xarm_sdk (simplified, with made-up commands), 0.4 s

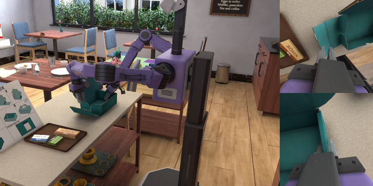R 554 -83 27, 48 -1 -88, 2 -100 2, 14. L 544 252 139, -3 -18 -98, -40 -90 18, 14. Base. Camera -261 1392 722, 33 -87 -36, -93 -37 3
right.set_servo_cartesian([554.2, -83.3, 26.5, 178.6, -28.5, 1.9])
right.set_gripper_position(125)
left.set_servo_cartesian([543.7, 251.7, 138.6, 169.7, -2.9, -23.7])
left.set_gripper_position(124)
base.move(0.0, 0.0, 0.0)

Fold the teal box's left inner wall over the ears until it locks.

right.set_servo_cartesian([557.6, -82.8, 19.8, 177.6, -30.1, 2.3])
right.set_gripper_position(96)
left.set_servo_cartesian([547.2, 301.4, 104.0, 163.3, -0.3, 0.9])
